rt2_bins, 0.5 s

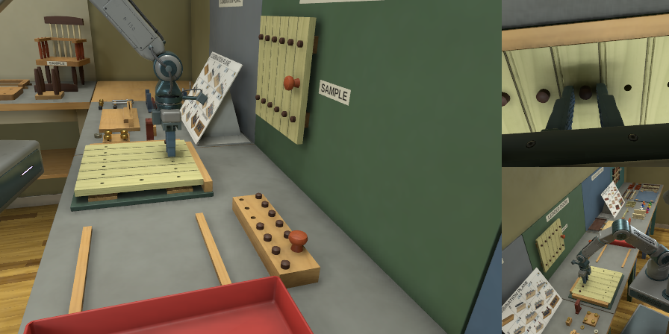R 475 284 867, 0 0 -100, 21 -98 0, 25. Base. Camera 581 -662 1212, 11 92 -38, 99 -10 5

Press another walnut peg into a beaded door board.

0 133 118 141 128 128 128 196 128 128 128
